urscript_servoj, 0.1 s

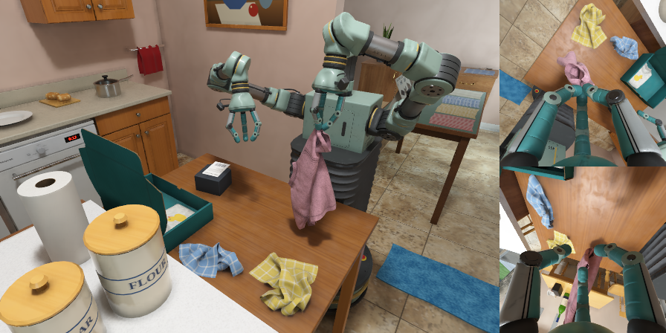R joints 118 42 -85 100 -103 105 51, 498 -150 300, 24 28 -93, -92 38 -12, 40, tips 0 -28 147, 24 15 147, -24 14 146. L joints 136 24 -95 82 -107 126 -3, 487 115 404, 26 0 -97, 92 -32 25, 0, tips 0 7 147, 4 -6 148, -6 -5 147. Torso joints 258. Base. Camera 1211 426 710, -68 -54 -50, -61 79 -1
servoj([2.0556, 0.7262, -1.4861, 1.7498, -1.7944, 1.8408, 0.8919]) # right
rq_move(182) # right
set_thumb([0.000, -0.028, 0.147]) # right
set_index([0.024, 0.015, 0.147]) # right
set_middle([-0.024, 0.014, 0.146]) # right
servoj([2.3715, 0.4122, -1.6633, 1.4355, -1.8742, 2.1929, -0.0509]) # left
rq_move(255) # left
set_thumb([0.000, 0.007, 0.147]) # left
set_index([0.004, -0.006, 0.148]) # left
set_middle([-0.006, -0.005, 0.147]) # left
set_torso([0.258])
set_base([0.000, 0.000, 0.0000])

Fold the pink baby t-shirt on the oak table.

servoj([1.9843, 0.7408, -1.4642, 1.7598, -1.7510, 1.7719, 0.7249]) # right
rq_move(183) # right
set_thumb([0.000, -0.029, 0.147]) # right
set_index([0.024, 0.014, 0.147]) # right
set_middle([-0.024, 0.015, 0.146]) # right
servoj([2.3772, 0.4096, -1.6666, 1.4221, -1.8695, 2.1961, -0.0793]) # left
rq_move(171) # left
set_thumb([0.000, -0.025, 0.124]) # left
set_index([-0.030, 0.018, 0.111]) # left
set_middle([0.029, 0.017, 0.111]) # left
set_base([0.000, 0.000, -0.0001])
